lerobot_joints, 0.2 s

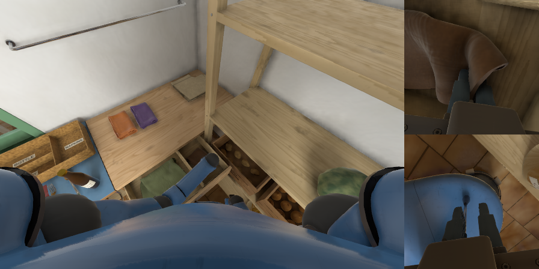R joints -11 -19 63 -2 -38 13, 209 -194 512, 10 0 -100, 0 -100 0, 21. L joints -43 6 77 -12 -82 -8, 403 -23 700, 17 13 -98, -78 -59 -21, 11. Torso joints 681. Base. Head 0 58. Camera 99 0 1592, 53 0 -85, 0 -100 0
{"right_j1.pos": -11.2, "right_j2.pos": -19.1, "right_j3.pos": 62.6, "right_j4.pos": -1.6, "right_j5.pos": -37.9, "right_j6.pos": 12.5, "right_grip.pos": 23, "left_j1.pos": -43.2, "left_j2.pos": 6.5, "left_j3.pos": 77.5, "left_j4.pos": -12.2, "left_j5.pos": -81.8, "left_j6.pos": -8.3, "left_grip.pos": 11, "t1.pos": 680.8, "forward.pos": 0.0, "left.pos": 0.0, "turn_left.pos": 0.0, "pan.pos": 0.0, "tilt.pos": 58.0}

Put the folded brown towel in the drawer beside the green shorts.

{"right_j1.pos": -11.2, "right_j2.pos": -19.1, "right_j3.pos": 62.6, "right_j4.pos": -1.6, "right_j5.pos": -37.9, "right_j6.pos": 12.5, "right_grip.pos": 23, "left_j1.pos": -42.1, "left_j2.pos": 7.0, "left_j3.pos": 75.8, "left_j4.pos": -9.0, "left_j5.pos": -80.9, "left_j6.pos": -9.6, "left_grip.pos": 7, "t1.pos": 680.8, "forward.pos": -0.1, "left.pos": 0.0, "turn_left.pos": 0.0, "pan.pos": 0.0, "tilt.pos": 58.0}
